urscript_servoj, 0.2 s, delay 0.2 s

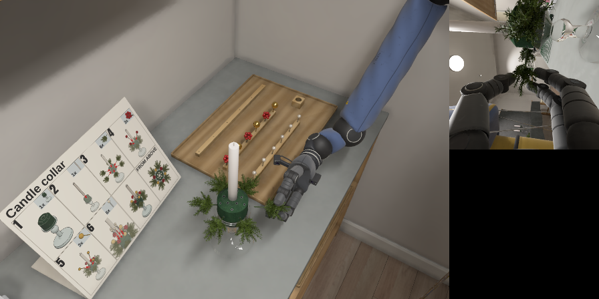R joints 43 70 -112 104 37 51 -128, 471 -258 153, 24 96 10, 2 10 -100, 27, tips 0 -28 177, 15 28 178, -15 15 178. Torso joints 918. Base. Camera 437 267 898, 21 -65 -73, -95 -30 0
servoj([0.7546, 1.2210, -1.9587, 1.8133, 0.6533, 0.8861, -2.2267])
rq_move(209)
set_thumb([0.000, -0.028, 0.177])
set_index([0.015, 0.028, 0.178])
set_middle([-0.015, 0.015, 0.178])
set_torso([0.918])
set_base([0.000, 0.000, 0.0000])

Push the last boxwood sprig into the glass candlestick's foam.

servoj([0.7552, 1.1956, -1.9366, 1.7818, 0.6625, 0.8977, -2.2074])
rq_move(235)
set_thumb([0.000, -0.024, 0.175])
set_index([0.015, 0.022, 0.177])
set_middle([-0.015, 0.014, 0.177])
set_base([0.000, 0.000, 0.0003])
